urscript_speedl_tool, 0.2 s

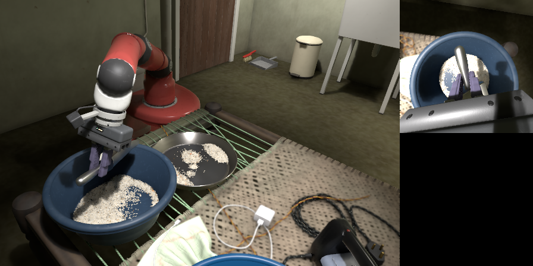R -217 454 533, -23 94 -24, -91 -12 40, 16. Camera 625, 3 54 84, 100 -5 0

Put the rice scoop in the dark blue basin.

speedl(in_tool([-0.029, -0.026, 0.166, -0.10, -0.05, -0.11]), a=5)
rq_move(255)
